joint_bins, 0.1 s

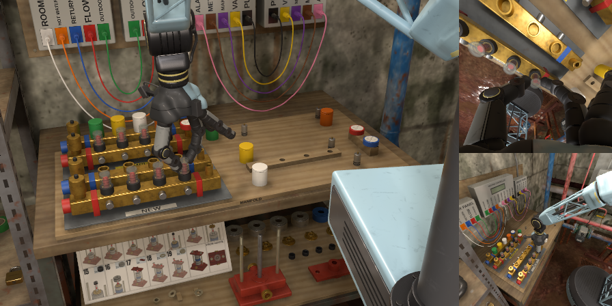R joints -67 54 -39 99 43 43 52, 605 424 113, 4 -3 -100, 70 -71 5, 16, tips 0 -21 175, 30 126 156, 0 19 177, -30 126 156. Torso joints 589. Camera -328 396 630, 88 -7 -48, -9 -100 -2

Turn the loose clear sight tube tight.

123 133 119 127 138 135 157 2 128 128 128 128 128 128 128 128 128 128 128 128 128
